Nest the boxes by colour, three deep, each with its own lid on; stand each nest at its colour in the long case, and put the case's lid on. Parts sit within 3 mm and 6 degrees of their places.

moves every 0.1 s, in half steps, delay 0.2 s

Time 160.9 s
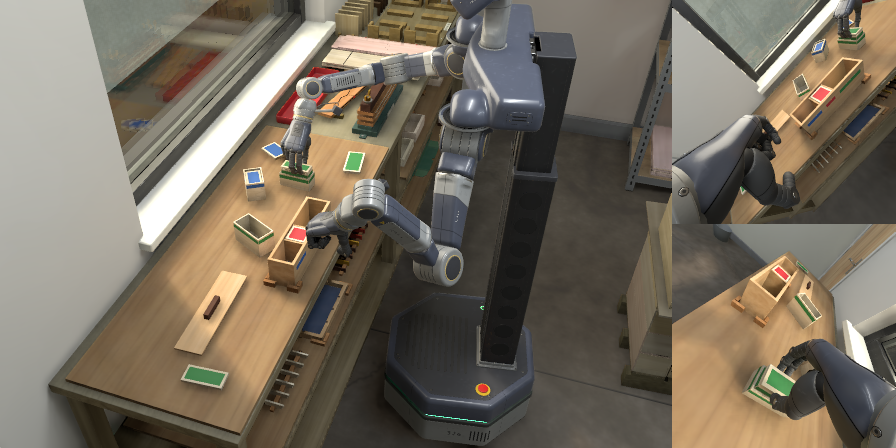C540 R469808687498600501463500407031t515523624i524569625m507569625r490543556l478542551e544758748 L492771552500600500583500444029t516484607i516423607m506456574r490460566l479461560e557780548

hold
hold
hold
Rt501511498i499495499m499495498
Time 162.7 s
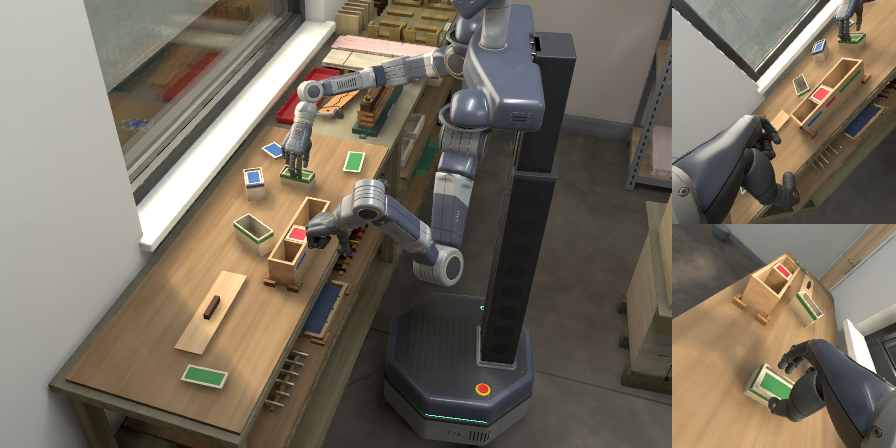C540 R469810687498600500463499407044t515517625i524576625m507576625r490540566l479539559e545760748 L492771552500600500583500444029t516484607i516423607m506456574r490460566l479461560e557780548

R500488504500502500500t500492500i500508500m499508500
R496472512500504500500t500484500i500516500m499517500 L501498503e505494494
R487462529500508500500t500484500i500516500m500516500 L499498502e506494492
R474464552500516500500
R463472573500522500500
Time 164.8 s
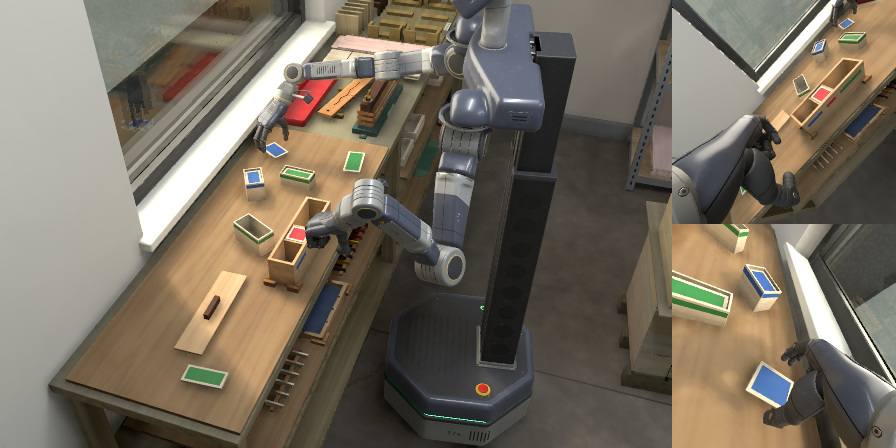C540 R444815732500600500423500436079t515500625i524594625m507594626r490540566l478538559e538753745 L492771552500600500583500444029t516484607i516423607m506456574r490460566l479461560e558779547

R503516499t500507500i500491500m500492500
R503532499t500511500i500487500m500488500
R503530499t500511500i500488500m500488500
R503518499t500510500m500489500
R503508499t500508500i500495500m500495500
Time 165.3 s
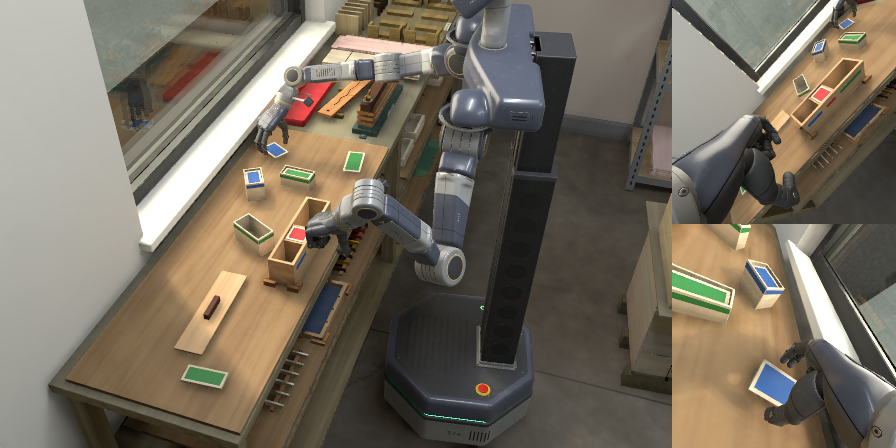C540 R444819732500600500423500436066t515505625i524586625m507587626r490540566l478538559e538755744 L492771552500600500583500444029t516484607i516423607m506456574r490460566l479461560e558779547

Rt500499500i500499500m500499500
Rt501507500i500496500m500496499r500500498l501501499
Rt501516498i499493499m499492498r500500497l501501498
Rt502522497i499490499m499490497l501500497
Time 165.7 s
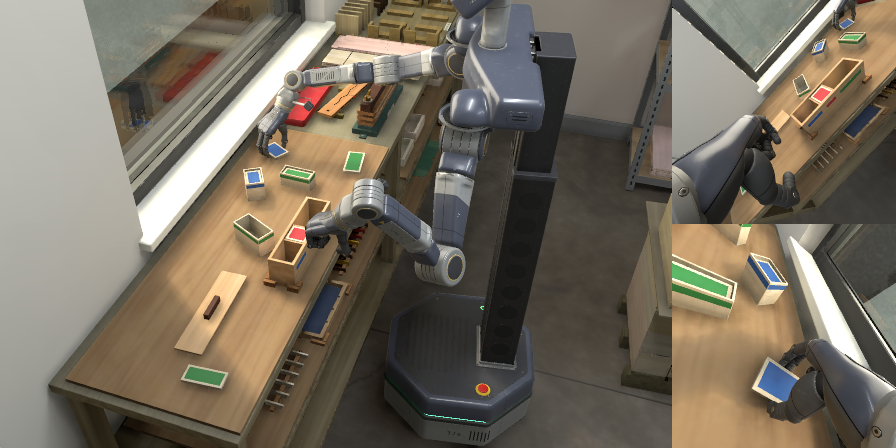C540 R444821732500600500423500436054t515511625i524580625m507580626r490540566l478539559e537756742 L492771552500600500583500444029t516484607i516423607m506456574r490460566l479461560e558779547

Rr500500497l501500497
Rt501522496i499488498m500487497r500500497
Rr500500497l500500498
Rr500500497l500500498
Rm500488497l500500498
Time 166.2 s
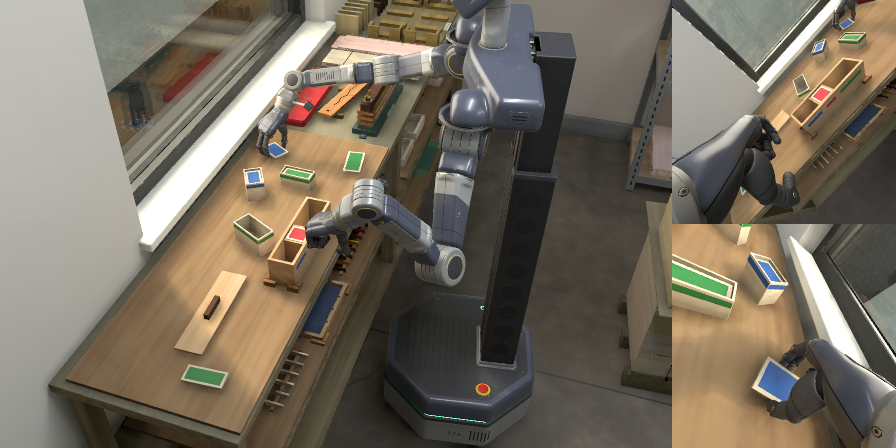C540 R444821732500600500423500436050t515513625i523578625m506578625r490540562l479539555e537756742 L492771552500600500583500444029t516484607i516423607m506456574r490460566l479461560e558779547

R503496499t501523496m500489498r500501497l500501498
R503480499
R502458496500502500500 Le506494492
R500438487500504500500i499489499r499501498l500501499
R497426474501506498500
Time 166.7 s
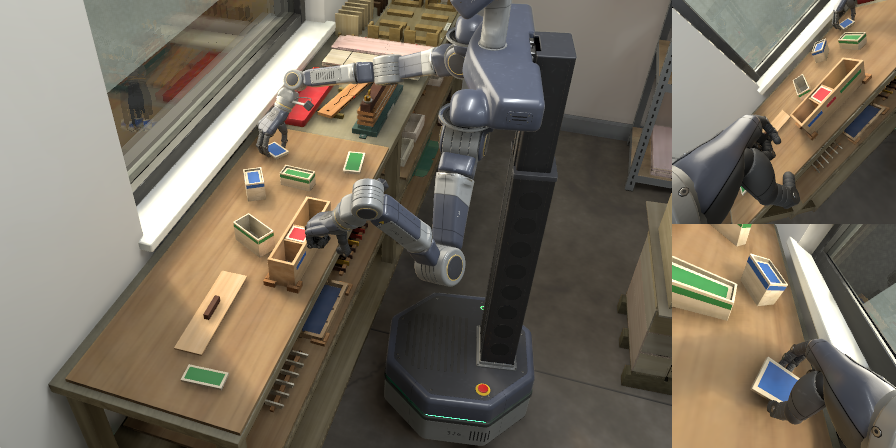C540 R444820732500600500423500436050t515513624i523578625m507578625r490541558l479540553e538755743 L492771552500600500583500444029t516484607i516423607m506456574r490460566l479461560e558779547

R491428455501510498500e494466513
R487438437499514497500m499488497r500502499l500501499
R485454423499518497500 L502500501
R483468413500522496500
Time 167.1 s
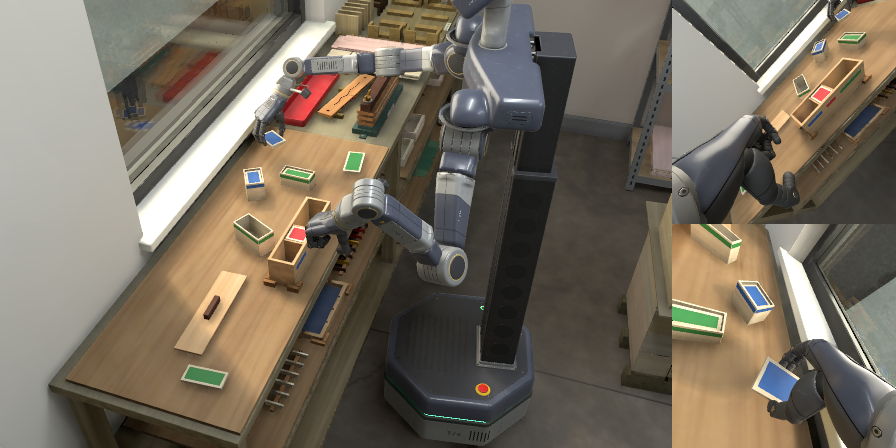C540 R443805726501600501420501440050t515513624i524578625m507578626r490542556l478541552e538750747 L492771552500600500583500444029t516484607i516423607m506456574r490460566l479461560e559778546

R482484411498526495500
R481492408498526495500e464478464
R481498408499526497500
R482500411499526497500
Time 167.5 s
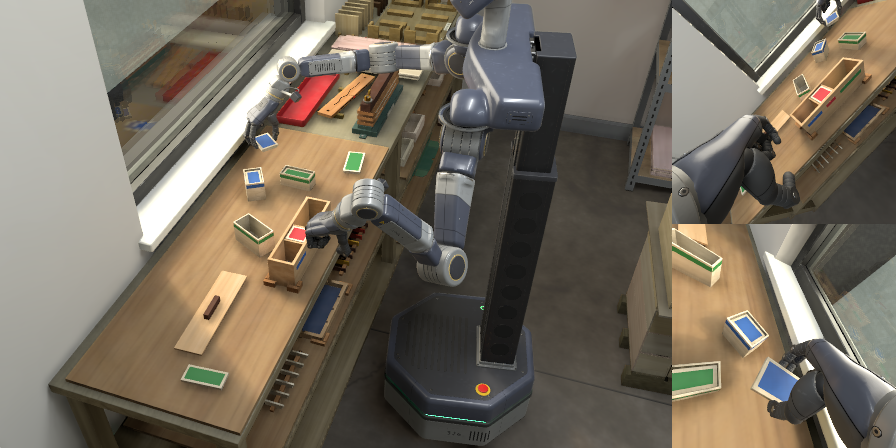C540 R439798707505600500411504454050t515513624i523578625m506578626r490543556l478542551e533746743 L492771552500600500583500444029t516484607i516423607m506456574r490460566l479461560e559778546

R484504416497524496500
R486508426497522496500
R489512445499518497500
R495514466498510499500
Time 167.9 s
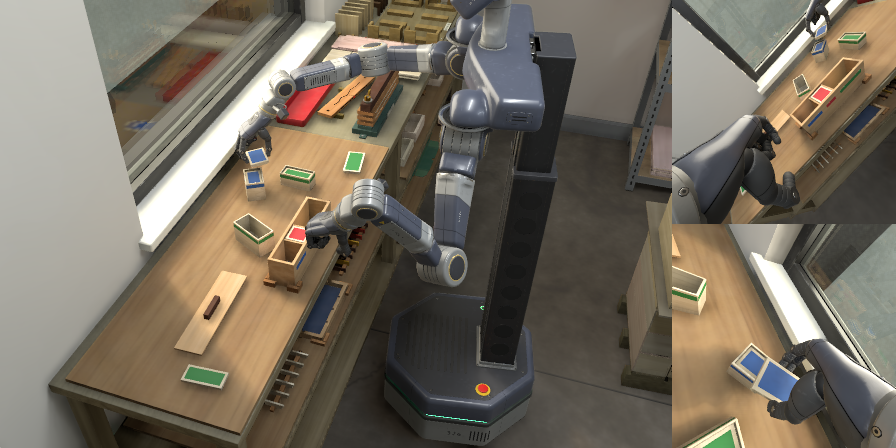C540 R434798687507600498404507471050t515513624i523578625m506578626r490543556l478542551e525742733 L492771552500600500583500444029t516484607i516423607m506456574r490460566l479461560e559778546

R499514484500504500500
R502510496500502500500
R504506502
hold
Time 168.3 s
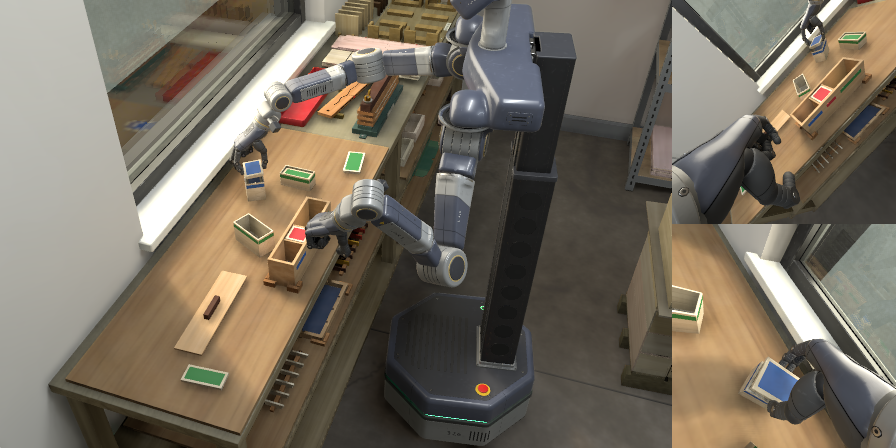C540 R432802678509600497402508480050t515513624i523578625m506578626r490543556l478542551e521743725 L492771552500600500583500444029t516484607i516423607m506456574r490460566l479461560e559778546

hold
hold
R503502504499500502500e496498498
R503506504e498498499
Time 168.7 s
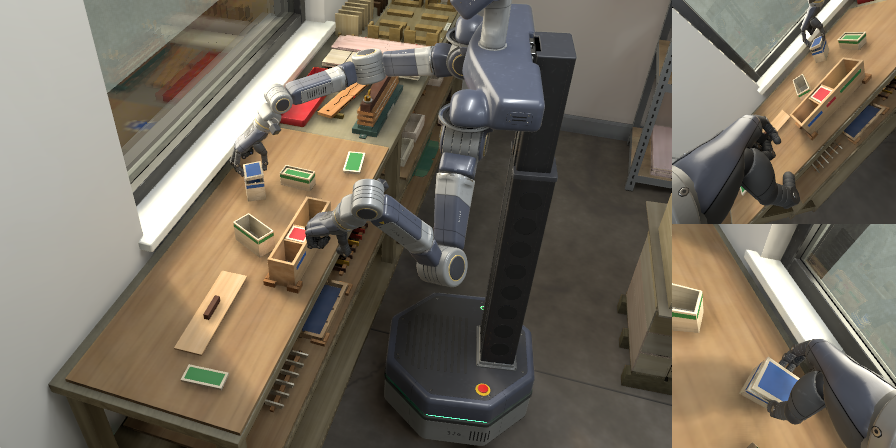C540 R433803678509600497402508480050t515513624i523578625m506578626r490543556l478542551e522743725 L492771552500600500583500444029t516484607i516423607m506456574r490460566l479461560e559778546

R504506502499500502500
R504506502
R500504504
R497502505
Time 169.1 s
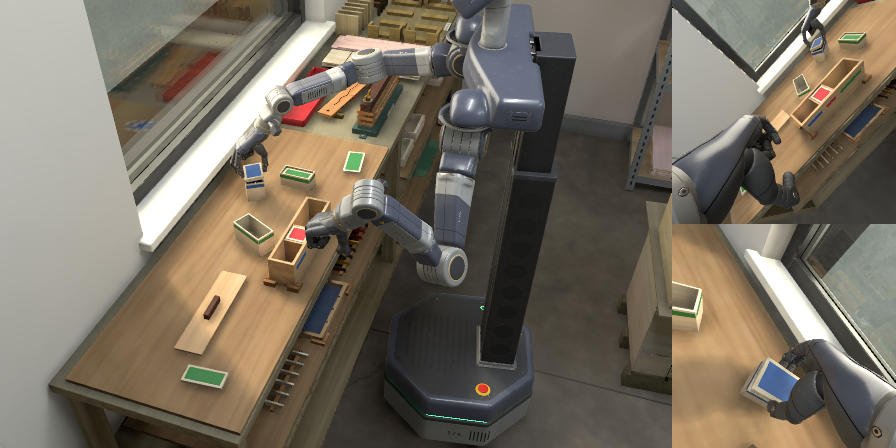C540 R433804678508600497402507480050t515513624i523578625m506578626r490543556l478542551e522743725 L492771552500600500583500444029t516484607i516423607m506456574r490460566l479461560e559778546

R498504504504500506500
R504508500505500512500
R507514499505500512500
R507518499503500508500
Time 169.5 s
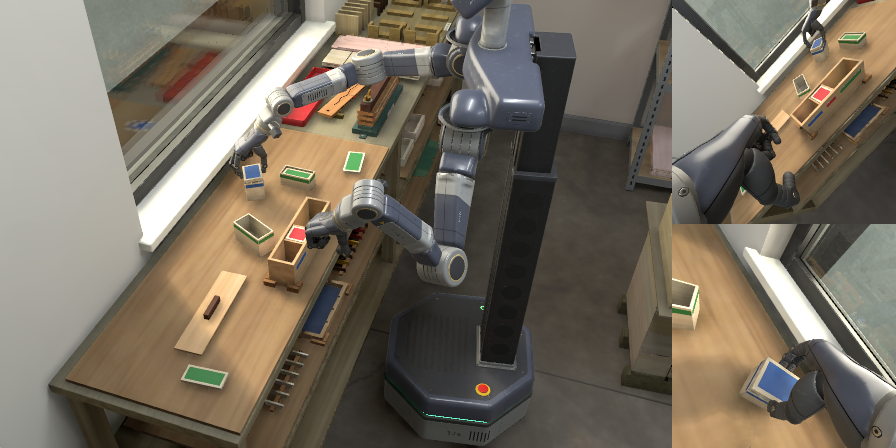C540 R432805679505600498402504480050t515513624i523578625m506578625r490543556l478542551e522744725 L492771552500600500583500444029t516484607i516423607m506456574r490460566l479461560e559778546

R507516499
R506512501502500501500
hold
hold
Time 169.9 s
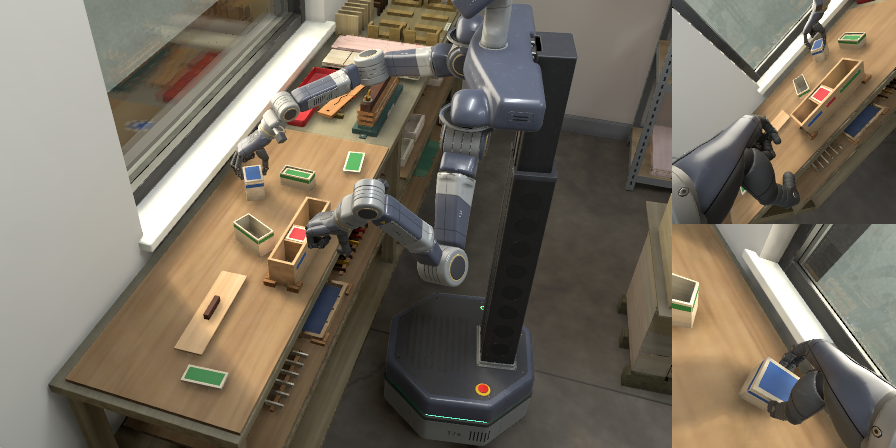C540 R432807678499600500402499480050t514513624i523578625m506578625r490543556l478542551e523745727 L492771552500600500583500444029t516484607i516423607m506456574r490460566l479461560e559778546

R504484502
R504456502500500500500 L504498502e507494490
R502426501e496464513
R506410496e493456510
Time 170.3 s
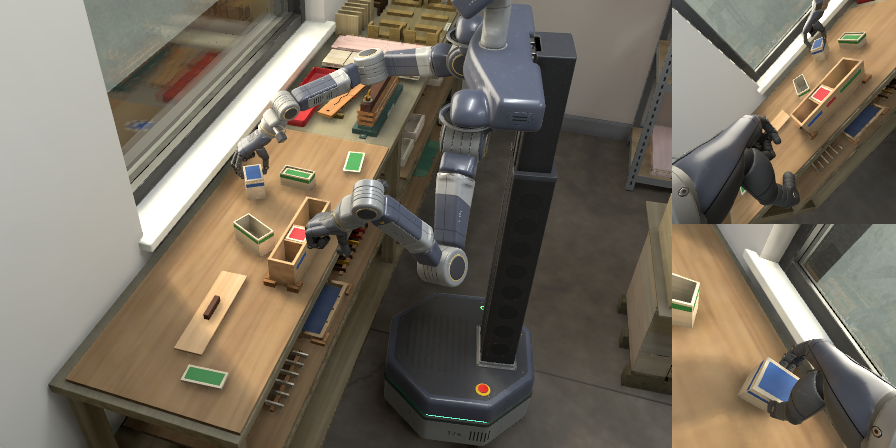C540 R432804678499600501402499480050t514513624i523578625m506578625r490543556l478542551e523745728 L492771552500600500583500444029t516484607i516423607m506456574r490460566l479461560e559778546

R508404493e496452509
R510404489e494452504
R514404485e492454498
R518406478e495452497
